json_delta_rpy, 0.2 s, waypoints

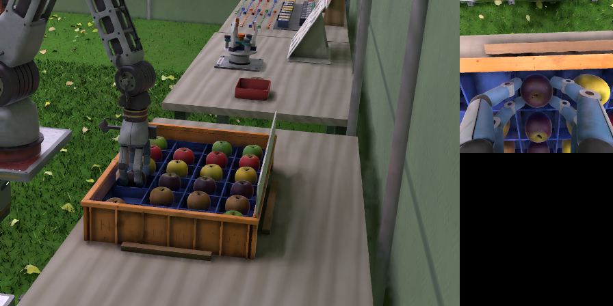R 661 -107 70, 1 0 -100, 1 100 0, 45, tips 18 -31 146, 18 30 147, -18 29 147, -18 -27 147. Base. Camera 1075 -1788 797, -10 93 -35, 99 13 6

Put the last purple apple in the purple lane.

{"arm": {"position": {"x": 0.0, "y": -1.5, "z": 11.8}, "rotation": {"roll": -0.4, "pitch": 0.0, "yaw": 0.2}, "thumb": {"thumb_x": 0.0, "thumb_y": -1.6, "thumb_z": 0.0}, "index": {"index_x": 0.0, "index_y": 0.8, "index_z": -0.3}, "middle": {"middle_x": 0.0, "middle_y": 1.0, "middle_z": -0.5}, "ring": {"ring_x": 0.0, "ring_y": -1.0, "ring_z": -0.5}}}
